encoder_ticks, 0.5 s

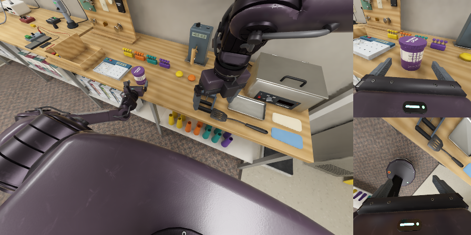R joints 135 12 -105 108 -71 40 149, 375 16 319, 0 -1 -100, 62 -78 0, 110. L joints -2 64 -43 88 45 -23 -113, 546 511 55, 90 38 -19, 39 -92 0, 110. Torso joints 699. Camera 114 30 633, 44 20 -87, 41 -91 0
3580,2183,857,3280,1240,2501,3742,110,2029,2771,1554,3048,2554,1785,763,110,699

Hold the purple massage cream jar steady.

3581,2184,858,3282,1240,2501,3743,110,2152,2681,1558,2880,2446,1859,772,70,699
